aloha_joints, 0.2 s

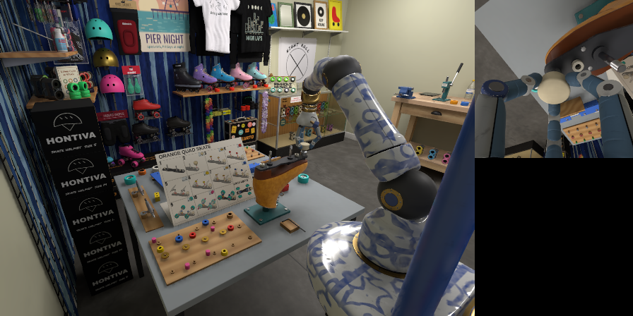R joints 4 42 -33 73 22 72 -71, 567 -218 1040, 0 0 -100, 83 56 0, 37, tips 0 -26 146, 23 12 146, -23 14 146. Torso joints 571. Base. Camera -149 567 1424, 78 -48 -40, -52 -85 0
[0.074, 0.731, -0.568, 1.268, 0.389, 1.252, -1.237, 0.26, 0.000, -0.026, 0.146, 0.023, 0.012, 0.146, -0.023, 0.014, 0.146, 0.571, 0.000, 0.000, 0.000]

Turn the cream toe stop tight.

[0.030, 0.757, -0.657, 1.260, 0.456, 1.272, -0.778, 0.16, 0.000, -0.010, 0.139, 0.002, 0.002, 0.136, -0.005, 0.001, 0.137, 0.571, 0.000, 0.000, 0.000]
